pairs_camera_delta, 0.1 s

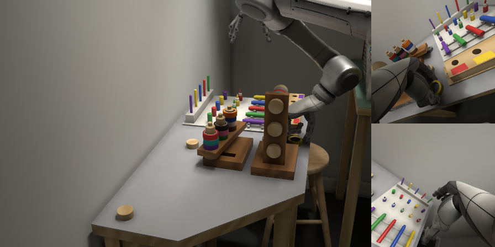R 224 -291 1344, 6 91 42, -95 -9 31, 104, tips 9 -10 133, 25 112 135, 7 113 135, -11 113 131. L 327 44 1162, 5 91 42, 99 2 -16, 37, tips 14 -23 134, 26 -76 136, 7 -76 136, -11 -44 71. Base. Camera 558, -5 -91 -42

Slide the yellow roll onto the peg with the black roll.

R: position x=+0 y=+0 z=+0 | L: position x=+0 y=+0 z=+0 grip=-16 thumb thumb_x=+1 thumb_y=-7 thumb_z=-2 index index_x=-1 index_y=+4 index_z=-1 middle middle_x=+0 middle_y=+3 middle_z=-2 ring ring_x=+0 ring_y=+0 ring_z=-1 | base forward=+0 left=+0 turn_left=+0.0
